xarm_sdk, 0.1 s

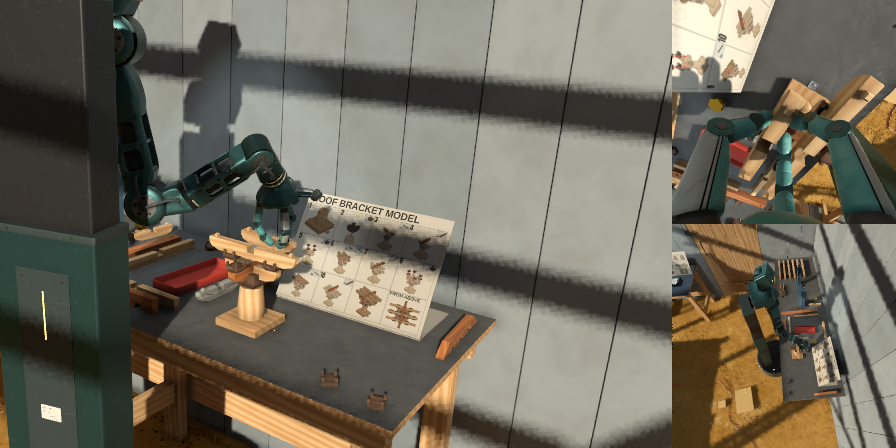R 265 -299 206, 8 -1 -100, -96 28 -8, 20, tips 0 -24 153, 13 8 151, -13 8 150. Base. Camera -1106 -805 696, 93 25 -29, 28 -96 7
arm.set_servo_cartesian([264.8, -298.7, 206.0, -175.2, 1.0, -106.2])
arm.set_gripper_position(112)
arm.move_thumb(0.0, -23.6, 152.8)
arm.move_index(13.1, 7.6, 150.9)
arm.move_middle(-13.4, 7.7, 150.4)
base.move(0.0, 0.0, 0.0)

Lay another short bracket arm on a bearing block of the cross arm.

arm.set_servo_cartesian([264.7, -298.7, 203.9, -175.6, 0.9, -106.3])
arm.set_gripper_position(27)
arm.move_thumb(0.0, -7.7, 145.8)
arm.move_index(11.1, -1.4, 147.9)
arm.move_middle(-11.3, -1.3, 147.6)
